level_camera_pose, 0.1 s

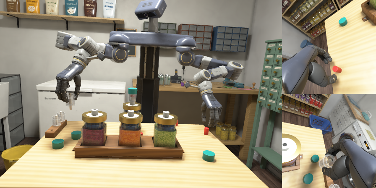R -275 178 748, 0 100 0, -55 0 -83, 28, tips 15 24 124, 24 67 125, 7 67 125, -10 42 56, -22 42 51. L 344 303 900, -1 100 0, -29 -1 96, 40, tips 15 -19 124, 23 -74 126, 6 -75 125, -10 -40 66, -21 -39 59. Base. Camera 1187, 1 19 98, 100 -5 0
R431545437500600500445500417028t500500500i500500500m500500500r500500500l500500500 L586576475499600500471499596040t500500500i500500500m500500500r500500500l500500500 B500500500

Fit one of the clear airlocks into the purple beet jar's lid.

R441540432501600500455500411013t503529489i498484495m499485494l501499501 L586576475499600500471499596041
